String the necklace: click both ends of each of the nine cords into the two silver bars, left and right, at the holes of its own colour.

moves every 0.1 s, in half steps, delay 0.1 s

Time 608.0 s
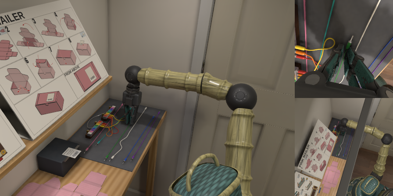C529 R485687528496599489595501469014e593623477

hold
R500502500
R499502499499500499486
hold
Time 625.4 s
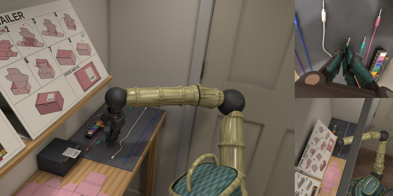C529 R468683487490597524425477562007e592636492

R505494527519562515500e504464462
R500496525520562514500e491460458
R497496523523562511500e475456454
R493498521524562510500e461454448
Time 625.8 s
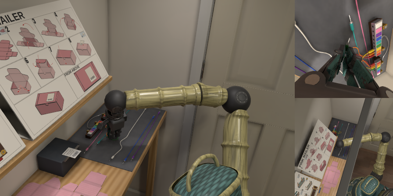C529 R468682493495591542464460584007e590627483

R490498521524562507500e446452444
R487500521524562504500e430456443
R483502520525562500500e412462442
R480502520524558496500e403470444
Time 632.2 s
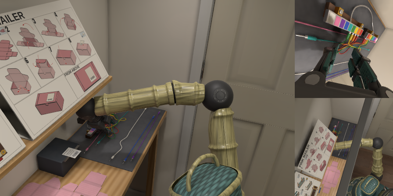C529 R462678498519576563508435576036e569615465

R514512486500436500500e592522543
R510512484497436500500e588530547
R501512484487440496500e576540557
R498510487477442492500e560550564
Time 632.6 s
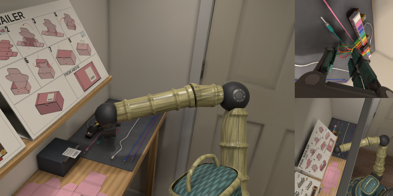C529 R463681494490578562471438573036e587621475

R496508490472444486500e539554566
R493508493469448481500e513552561
R489508492467452473500e486544551
R487506490467454468500e465536541
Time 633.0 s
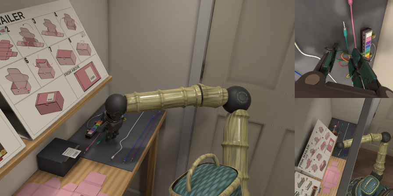C529 R462683492482591537435461566036e591632488

R484506490469456464500e447528532
R483506492471458464500e432522523
R483506492478466468500
R489502492487478476500
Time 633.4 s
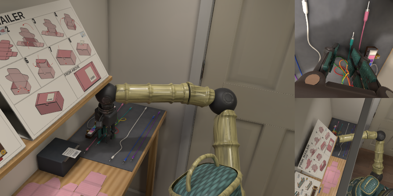C529 R459684490500599514412493547036e578636493

R494500494493490487500
hold
hold
hold
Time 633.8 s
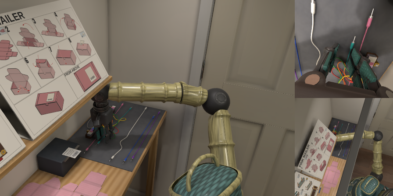C529 R458684490505599511410500543036e575637493

R494498500501496499508
R487498502501492499500
R482500499500490500500
R482502499500492500500
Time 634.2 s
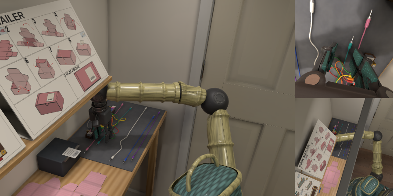C529 R456684490505599511408500539044e573637493

R487502499500494500500
hold
hold
hold
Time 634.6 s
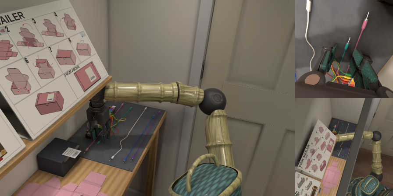C529 R454684490505599511407500536044e571637493

R501500499500500500470
hold
hold
hold
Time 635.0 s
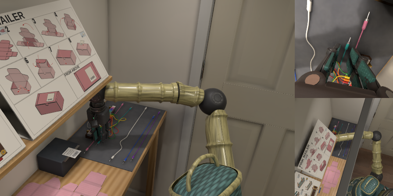C529 R454684490505599511407500536014e571637493

hold
R499500504500502500500
R500500508
R502502510500502500500
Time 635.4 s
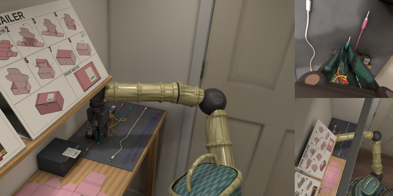C529 R454684490505599511407500536014e571637493

R503502508
R501508507500502500500
R501514501
R501512499
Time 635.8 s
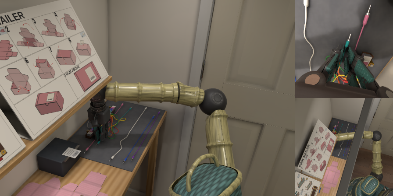C529 R455686492505599511407500538014e572638494

R504502499
R504502499
R501504499
R499506499e500506506
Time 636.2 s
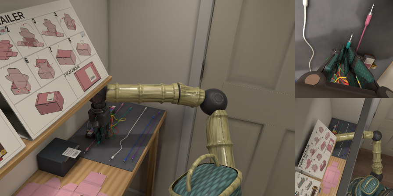C529 R456687492505599511407500538014e572638494

Re499506504
R497502492
R494502483
R494502486
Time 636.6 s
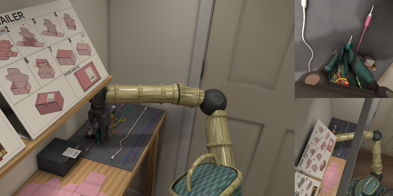C529 R455687490505599511407500538014e572638494

R497502494500500500486
hold
hold
R499502499
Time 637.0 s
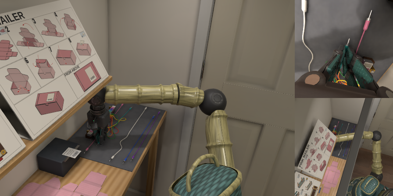C529 R455687490505599511407500538007e571638494

hold
hold
R520490505501504501500
R541476512504510507500
R554470514510528518500e578492498
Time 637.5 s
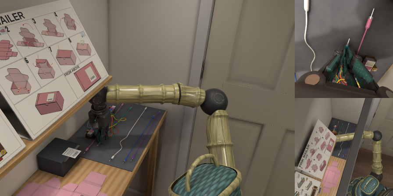C529 R459685491503599512409497541006e577637494

R550476512517546528500e589488489
R540484508523554531500e580480475
R531486505526556531500e563472464
R521492504530558527500e538462456
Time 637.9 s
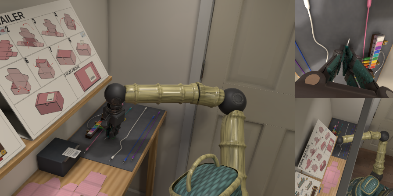C529 R468681493489595530434470569006e594633489

R516494504531558522500e515452448
R507498501531558517500e487446439
R501498501531560514500e460456452
R494500503530562510500e433468465
